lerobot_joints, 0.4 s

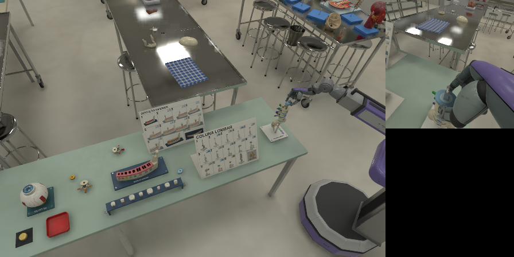R joints -7 105 80 1 -62 44, 727 119 323, 17 45 -88, 90 -44 -6, 11, tips 15 25 122, 15 69 123, 7 33 77, -8 29 70, -17 30 62. Torso joints 606. Base. Camera 536 1414 1390, 38 -52 -76, -79 -61 3
{"j1.pos": -7.0, "j2.pos": 104.7, "j3.pos": 80.2, "j4.pos": 0.5, "j5.pos": -62.1, "j6.pos": 43.6, "grip.pos": 11, "thumb_x.pos": 14.7, "thumb_y.pos": 25.4, "thumb_z.pos": 121.7, "index_x.pos": 15.2, "index_y.pos": 69.4, "index_z.pos": 122.8, "middle_x.pos": 7.0, "middle_y.pos": 32.9, "middle_z.pos": 77.4, "ring_x.pos": -7.8, "ring_y.pos": 29.4, "ring_z.pos": 69.8, "little_x.pos": -17.0, "little_y.pos": 30.4, "little_z.pos": 62.1, "t1.pos": 606.4, "forward.pos": 0.0, "left.pos": 0.0, "turn_left.pos": 0.0}

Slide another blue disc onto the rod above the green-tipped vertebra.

{"j1.pos": -7.1, "j2.pos": 100.3, "j3.pos": 70.0, "j4.pos": 0.4, "j5.pos": -57.6, "j6.pos": 43.6, "grip.pos": 0, "thumb_x.pos": 15.1, "thumb_y.pos": 31.8, "thumb_z.pos": 120.1, "index_x.pos": 15.9, "index_y.pos": 62.7, "index_z.pos": 122.0, "middle_x.pos": 7.0, "middle_y.pos": 32.9, "middle_z.pos": 77.6, "ring_x.pos": -8.1, "ring_y.pos": 29.3, "ring_z.pos": 69.1, "little_x.pos": -16.1, "little_y.pos": 30.7, "little_z.pos": 62.9, "t1.pos": 606.5, "forward.pos": -0.1, "left.pos": 0.0, "turn_left.pos": 0.0}
